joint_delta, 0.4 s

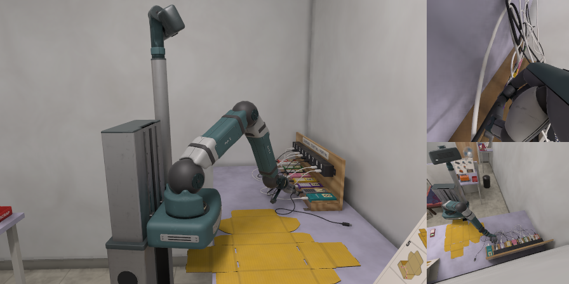R joints -54 54 100 -41 -71, 482 541 40, 84 19 -50, -23 97 0, 0, tips 19 40 103, 20 51 105, 6 45 63. Torso joints 590. Base. Camera 262 -846 580, -14 97 -20, 99 13 -3

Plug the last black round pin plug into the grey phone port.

R506510479508501500t500509497i501491497m500500501 B500500499
